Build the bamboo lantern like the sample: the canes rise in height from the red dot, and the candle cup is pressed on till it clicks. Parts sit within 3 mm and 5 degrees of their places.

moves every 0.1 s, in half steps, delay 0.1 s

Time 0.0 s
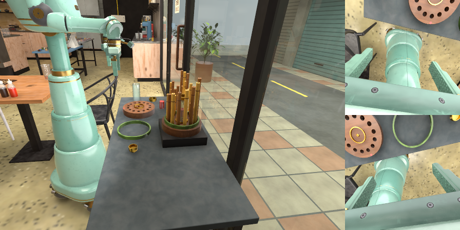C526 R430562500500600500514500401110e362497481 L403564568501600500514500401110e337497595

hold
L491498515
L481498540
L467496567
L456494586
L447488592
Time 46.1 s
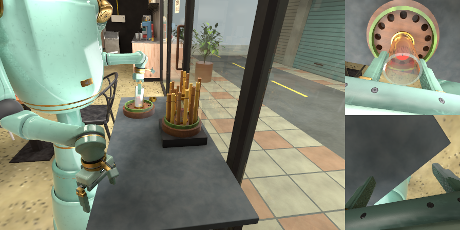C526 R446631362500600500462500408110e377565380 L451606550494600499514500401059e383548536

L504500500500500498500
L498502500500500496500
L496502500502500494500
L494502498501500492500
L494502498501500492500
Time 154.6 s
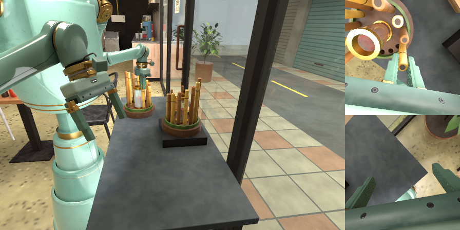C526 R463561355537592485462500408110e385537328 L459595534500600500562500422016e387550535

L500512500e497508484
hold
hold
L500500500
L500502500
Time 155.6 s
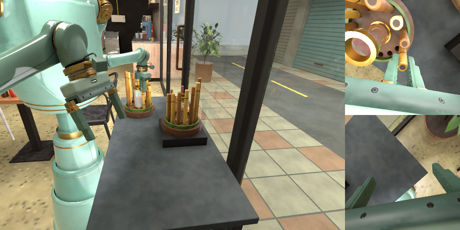C526 R463561355537592485462500408110e385537328 L459599534500600500562500422016e387552531

L498510500
L500510500
L500510500
L500510500
L500510500
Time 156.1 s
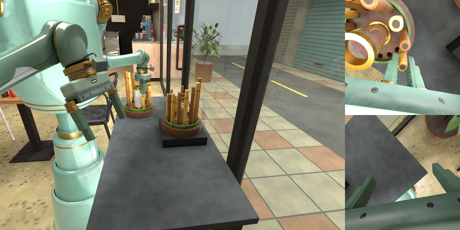C526 R463561355537592485462500408110e385537328 L459602535500600500562500422016e387553529

L500510500
L500510500
L500510500
L500510500
L500510500
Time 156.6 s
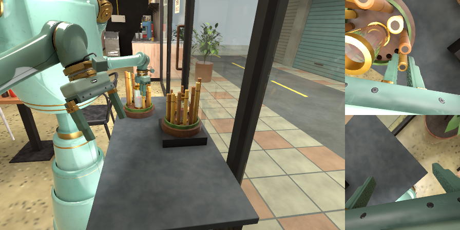C526 R463561355537592485462500408110e385537328 L459605535500600500562500422016e387553529

L500510500
L500508500
L500504500
hold
L498500500
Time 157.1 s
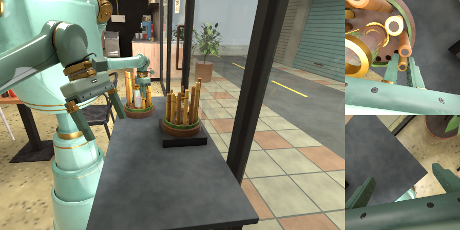C526 R463561355537592485462500408110e385537328 L459607535500600500562500422016e387553528

hold
L500500500500500500515
L500500500500500500508
L500496500
L500478500
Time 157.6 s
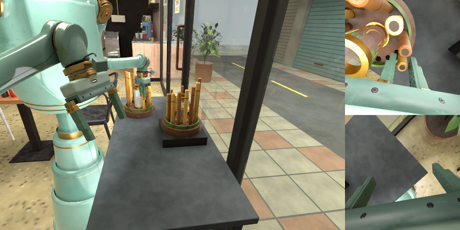C526 R463561355537592485462500408110e385537328 L459608534500600500562500422024e387553528

L500458502
L502456502e503496510
L506460506500500500507
L524454520
L541444537500502500500
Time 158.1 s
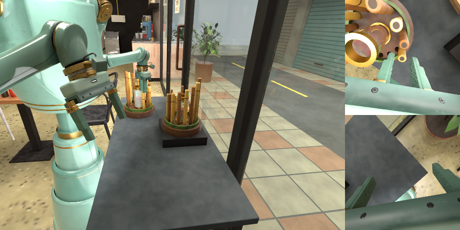C526 R463561355537592485462500408110e385537328 L460597535501600500562500422031e387552530

L560448554502504498500
L573462565504506496500e568490551
L580480570506508494500e573500531
L582494572506508494500e573504516
L584506572506508494500
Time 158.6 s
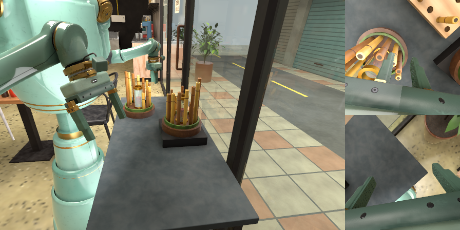C526 R463561355537592485462500408110e385537328 L478588551504600503558500419031e403550544

L584514572505508492500
L582520572505508492500
L582522572505508492500
L582522570505508492500
L582524570505508492500
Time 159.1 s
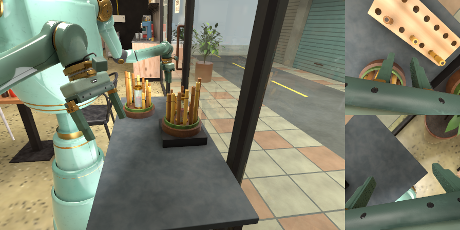C526 R463561355537592485462500408110e385537328 L500592570510599505552499415031e424548547

L582524570505508492500
L577524568505506492500
L567524559506504494500
L554520548
L535516531504502498500
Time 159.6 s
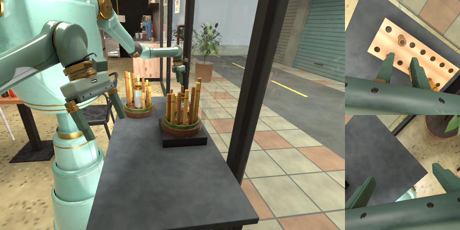C526 R463561355537592485462500408110e385537328 L520598587515599507548499412031e446538550

L519512519
hold
L502502502
hold
hold
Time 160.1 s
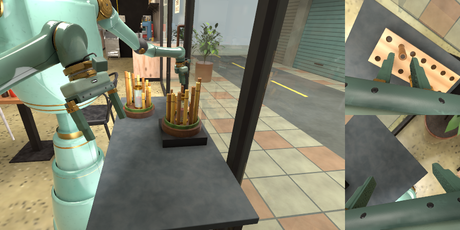C526 R463561355537592485462500408110e385537328 L524600591516598508547500412031e454533549

L500514500
L502528500
L502538498
L500540500
L498532500
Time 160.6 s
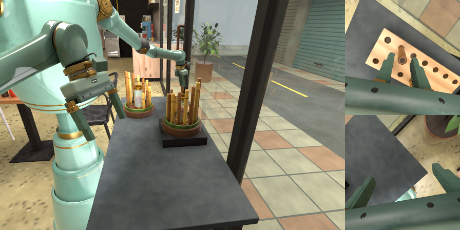C526 R463561355537592485462500408110e385537328 L524607591516598508547500412031e457532548

L498520500
hold
hold
L500500500
L500500500500500500469
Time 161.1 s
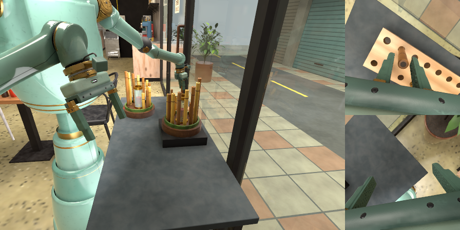C526 R463561355537592485462500408110e385537328 L524611591516598508547500412031e461531546

hold
hold
hold
L500496500
L500476500
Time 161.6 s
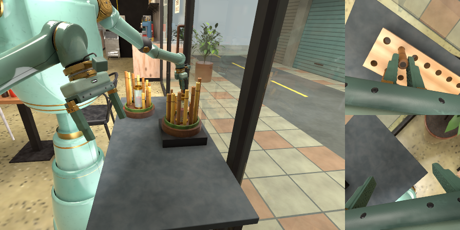C526 R463561355537592485462500408110e385537328 L524611591516598508547500412016e461531546

L500454500
L498444500
L496448498
L491464491
L480478479
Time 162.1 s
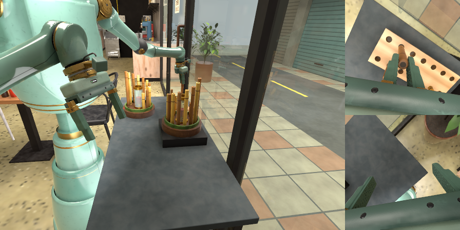C526 R463561355537592485462500408110e385537328 L524599591516598509547500412016e454533549

L459486459500502500500
L439488441500506500500
L424490430498512502500
L420490426498516502500
L422492424498520502500e410536481
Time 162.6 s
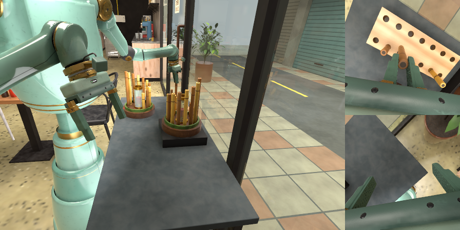C526 R463561355537592485462500408110e385537328 L510595577517598508542501409016e435544549

L426492421498520502500
L431492415498520502500
L437494409498520500500
L439494408498520500500
L439496408498520502500e438508475
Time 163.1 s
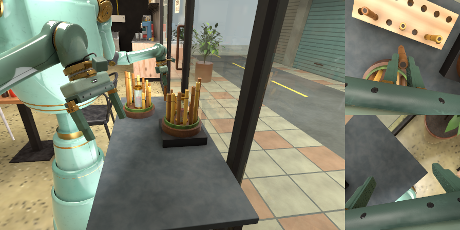C526 R463561355537592485462500408110e385537328 L491593555518598506525501403016e412551544

L437496409498520502500e438506473
L431496413498520502500e434502473
L425496417498520502500e428496473
L422498428498520500500e424490472
L420498448498518500500e420482474
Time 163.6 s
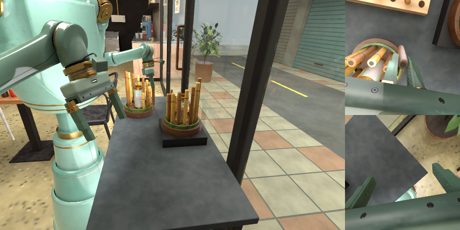C526 R463561355537592485462500408110e385537328 L473591532518598502507501400016e394551537

L419500470498516502500e418472476
L424502498500510502500
L433504519500504500500
L452508524
L471512520
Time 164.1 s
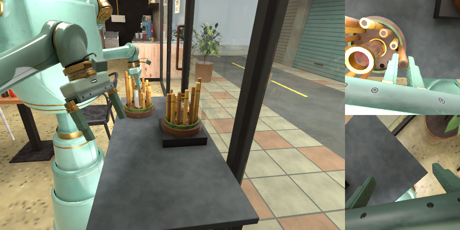C526 R463561355537592485462500408110e385537328 L454592530518598500497501400016e373543531

L487526511
L496536504
L500534500
L500524498
L500512500500502500500
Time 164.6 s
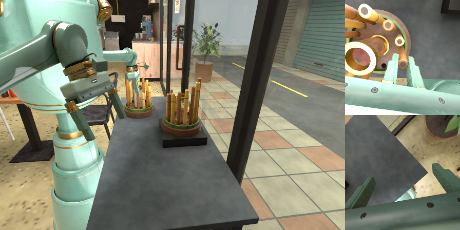C526 R463561355537592485462500408110e385537328 L451599532518598500497501400016e369542528

Le500504494
hold
hold
hold
hold
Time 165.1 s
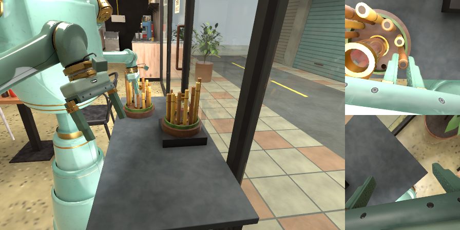C526 R463561355537592485462500408110e385537328 L451600532518598500497501400016e369543527

L500502500
L500504498
L500506498
L498508500
L498510500
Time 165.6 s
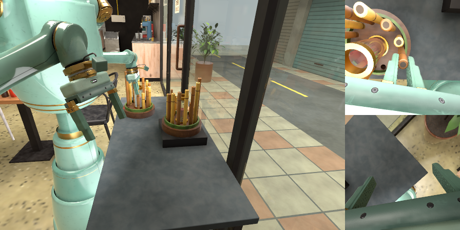C526 R463561355537592485462500408110e385537328 L451601531518598500496501400016e369543527

L500510500
L500510500
L500510500
L500510500
L500510500
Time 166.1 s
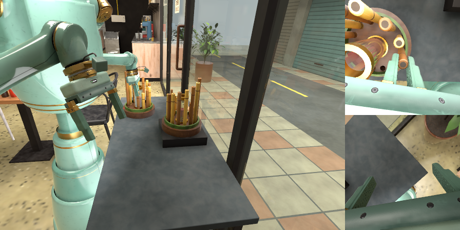C526 R463561355537592485462500408110e385537328 L451604531518598500496501400016e369544526

L498510500
L498510500
L500510500
L500510500
L500510500
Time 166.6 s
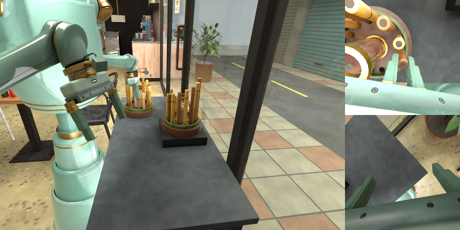C526 R463561355537592485462500408110e385537328 L451607531518598500496501400016e370544525

L500510500
L500508500
L500508500
L500508500
hold
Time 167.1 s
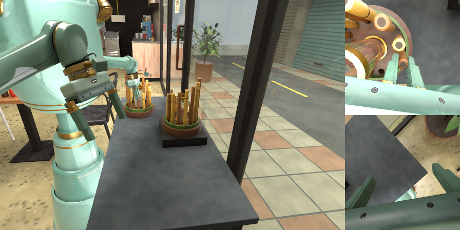C526 R463561355537592485462500408110e385537328 L451610532518598500497501400016e370545524

hold
hold
L500500500500500500515
L500500500500500500508
hold
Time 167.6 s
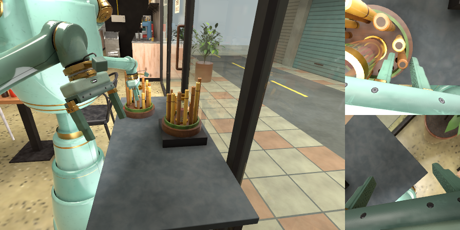C526 R463561355537592485462500408110e385537328 L451610532518598500497501400031e370545524

hold
L500488500
L500466500
L500456502
L502462504
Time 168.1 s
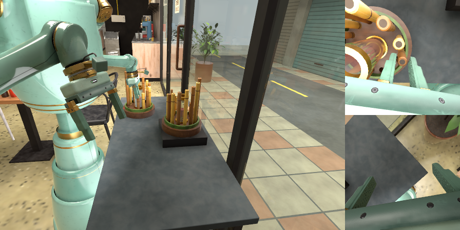C526 R463561355537592485462500408110e385537328 L451606531518598500496501400024e370544525

L515460509500498500507
L536450519500494498500e530510530
L554448530500484498500e549518534
L567454537500472496500
L575468542500466494500
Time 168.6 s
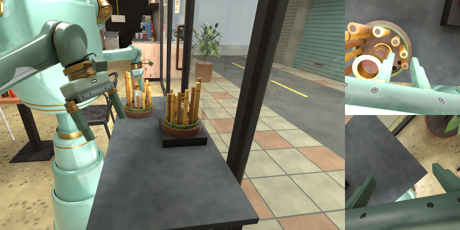C526 R463561355537592485462500408110e385537328 L460594536519598501505500400031e375545532

L580486544501464492500
L582500546503464492500
L582506548503464492500
L582506548503464492500
L582500548504464494500e584524498
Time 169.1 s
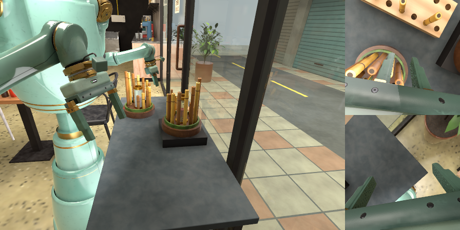C526 R463561355537592485462500408110e385537328 L481592549524597510538500407031e395552537

L580502546504462494500e584520496
L580510546506462494500
L574528544506464494500
L563550539506464494500
L546562529506472494500
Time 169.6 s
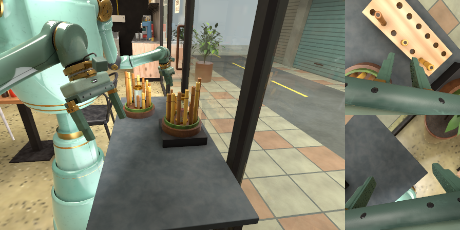C526 R463561355537592485462500408110e385537328 L502596561523595521567500426031e417556537

L527564516506484496500
L513554509
L504538502
L500522500500500498500
L498510498
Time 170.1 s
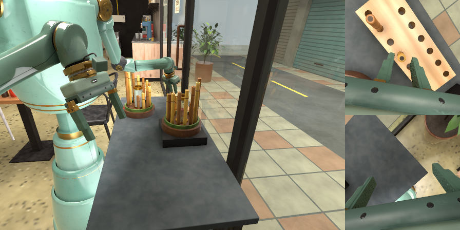C526 R463561355537592485462500408110e385537328 L508609564523594526575500434031e425556535

hold
L498500500
hold
hold
L500512500
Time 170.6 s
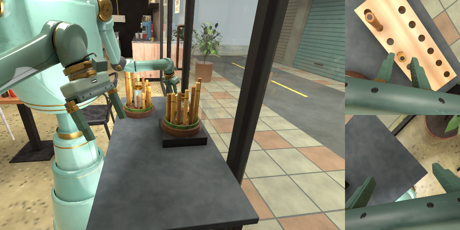C526 R463561355537592485462500408110e385537328 L508610564523594526575499434031e424556535

L500524498
L500532498
L500532498
L500526500
L500516500
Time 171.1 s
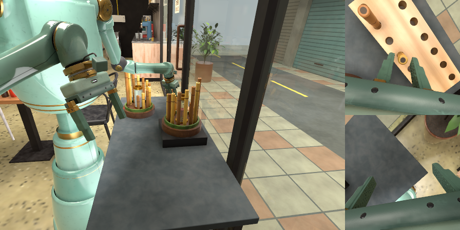C526 R463561355537592485462500408110e385537328 L508617564523594526575500434031e425557534

L500506500
hold
hold
L500500500500500500469
hold
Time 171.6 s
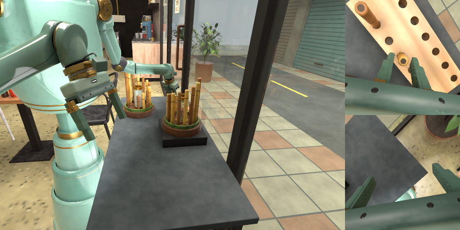C526 R463561355537592485462500408110e385537328 L508618564523594526575500434031e425557534

hold
hold
L500484500
L500460500
L498446500
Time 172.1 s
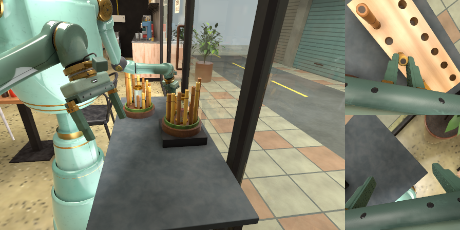C526 R463561355537592485462500408110e385537328 L508616564523594526575500434016e425557534

L498446500
L494458494
L483472485
L463482467
L440484444500494500500e443516468
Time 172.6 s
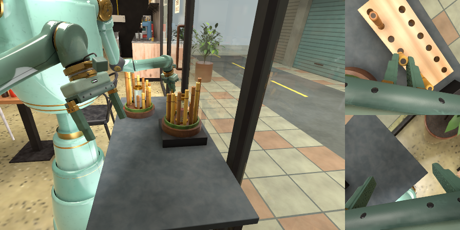C526 R463561355537592485462500408110e385537328 L505605562523594526575500434016e423557534

L424484430500488500500e432518453
L418484424500482502500e431520437
L416486424500480502500
L416488424500478502500
L414488424500478502500
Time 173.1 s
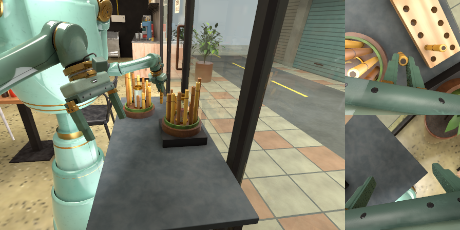C526 R463561355537592485462500408110e385537328 L485601543520594529583499444016e405562520

L412488427500478502500e426492429
L407488433500478500500e417478464
L401490443500478500500e408464499
L401494462498480500500e408452523
L402496483498480502500e411446521
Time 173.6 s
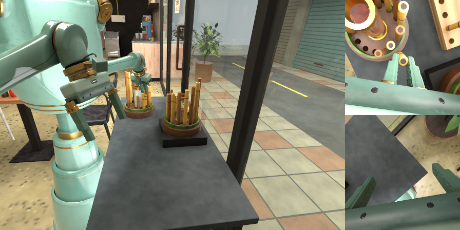C526 R463561355537592485462500408110e385537328 L460597526514593533592499462016e383558507

L407500511498480502500e417440514
L409506541498480502500e421434518
L419510564500484500500e432434525
L434510575500488500500e448442524
L451510566500492500500
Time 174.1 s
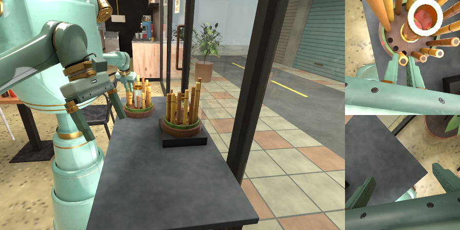C526 R463561355537592485462500408110e385537328 L437598535508594534597500478016e362541513

L470510548
L484518529
L493532513
L498536502
L500530498
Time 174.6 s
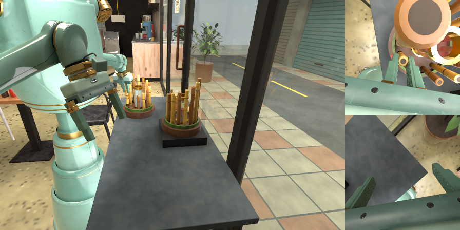C526 R463561355537592485462500408110e385537328 L431604544507594534598500480016e357535518

L500520498
L500508500
hold
hold
hold
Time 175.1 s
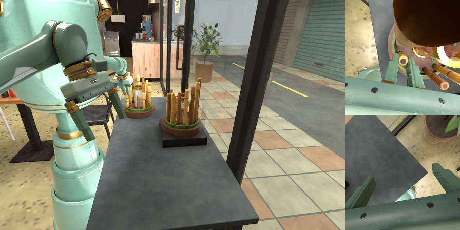C526 R463561355537592485462500408110e385537328 L431608544507594534598500480016e358536517

L500502500
L500504500
L500506500
L500508500
L500510500
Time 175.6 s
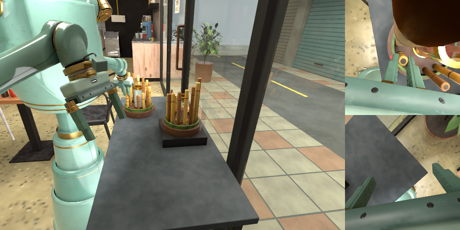C526 R463561355537592485462500408110e385537328 L431609544507594534598500480016e358536517

L500510500
L500510500
L500512500
L500512500e501500508
L500510500
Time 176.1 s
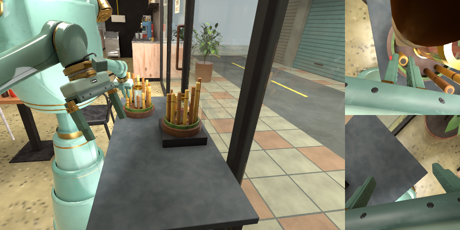C526 R463561355537592485462500408110e385537328 L431612544507594534598500480016e359537517

L500510500
L500510500
L500510500
L500510500
L500510500
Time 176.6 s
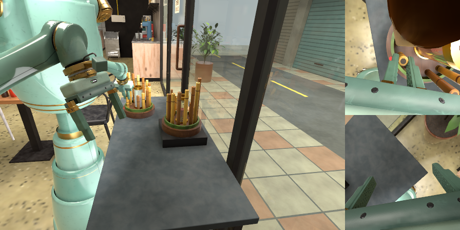C526 R463561355537592485462500408110e385537328 L431615544507594534598500480016e360538518

L500510500
L500510500
L500510500
L500508500
hold
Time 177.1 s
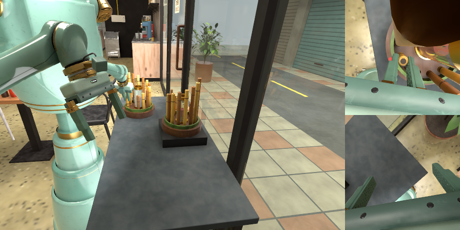C526 R463561355537592485462500408110e385537328 L431618544507594534598500480016e361539518

hold
L498500500
hold
hold
L500500500500500500515
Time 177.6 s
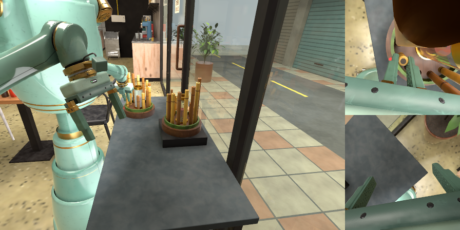C526 R463561355537592485462500408110e385537328 L431618544507594534598500480016e361539518

L500500500500500500508
hold
hold
L500488500
L500470500
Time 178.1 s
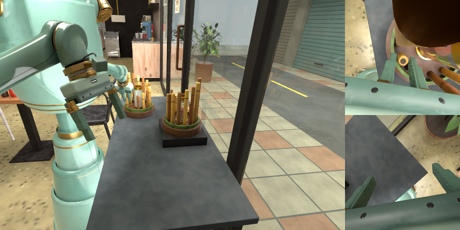C526 R463561355537592485462500408110e385537328 L431618544507594534598500480024e361539518

L504460498
L510462493
L523454486500500500507e508510495
L544438477498498500500e523528490
L562428477498496500500e547550484
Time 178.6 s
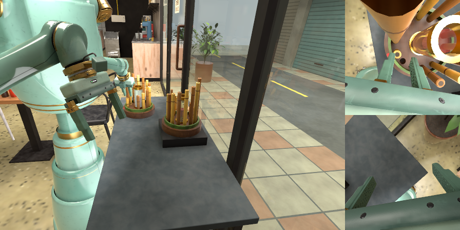C526 R463561355537592485462500408110e385537328 L435607541507594533598499480031e360538517

L573428484496496502500
L581438504494494502500
L586450525494494502500
L590466545494494502500e627564506
L589478559494494500500e626546522
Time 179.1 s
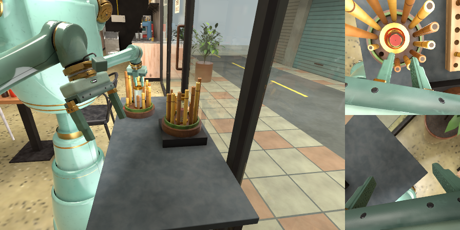C526 R463561355537592485462500408110e385537328 L455590542505596529599500485031e381555512

L583488568494494500500e615528535
L580496572494492500500e604510546
L578506574494492500500
L576520576494494500500
L572532575496494500500
